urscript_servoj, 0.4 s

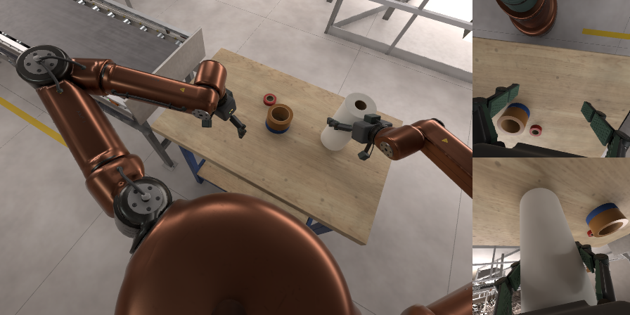R joints 79 62 -78 95 -105 32 -158, 706 -85 144, 60 47 -65, -61 79 0, 103. L joints 75 91 -68 144 87 -76 63, 452 292 148, 17 -3 -98, 15 99 0, 138. Torso joints 403. Camera 79 31 821, 37 22 -90, 50 -86 0
servoj([1.3870, 1.0735, -1.3553, 1.6555, -1.8392, 0.5627, -2.7593]) # right
rq_move(65) # right
servoj([1.3027, 1.5934, -1.1867, 2.5119, 1.5229, -1.3209, 1.1031]) # left
rq_move(1) # left
set_torso([0.403])

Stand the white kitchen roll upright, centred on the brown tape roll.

servoj([1.4327, 1.0992, -1.3309, 1.6660, -1.7673, 0.6136, -2.7954]) # right
rq_move(68) # right
